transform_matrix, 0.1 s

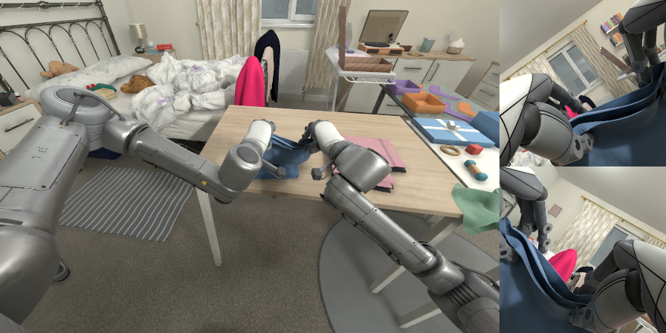R 681 -72 910, 64 27 -72, 67 28 69, 1, tips 16 37 135, 26 52 135, 8 56 136, -11 52 132. L 665 43 910, 69 -9 -72, -72 8 -69, 13, tips 19 -49 131, 24 -98 138, 6 -59 138, -11 -76 132. Base. Camera 139 14 1254, 75 13 -65, 16 -99 0
right matrix: -0.388 0.666 0.637 0.681 0.922 0.279 0.269 -0.072 0.001 0.692 -0.722 0.910; gripper: 0.001; thumb: 0.016 0.037 0.135; index: 0.026 0.052 0.135; middle: 0.008 0.056 0.136; ring: -0.011 0.052 0.132
left matrix: -0.119 -0.718 0.686 0.665 -0.993 0.083 -0.086 0.043 0.005 -0.691 -0.722 0.910; gripper: 0.013; thumb: 0.019 -0.049 0.131; index: 0.024 -0.098 0.138; middle: 0.006 -0.059 0.138; ring: -0.011 -0.076 0.132
base: 0.000 0.000 0.000

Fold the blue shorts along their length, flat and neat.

right matrix: -0.389 0.652 0.651 0.677 0.921 0.277 0.273 -0.073 -0.002 0.706 -0.708 0.904; gripper: 0.000; thumb: 0.019 0.064 0.125; index: 0.021 0.039 0.130; middle: 0.006 0.048 0.132
left matrix: -0.119 -0.706 0.698 0.661 -0.993 0.082 -0.086 0.042 0.004 -0.703 -0.711 0.904; gripper: 0.000; thumb: 0.019 -0.061 0.126; middle: 0.006 -0.045 0.132
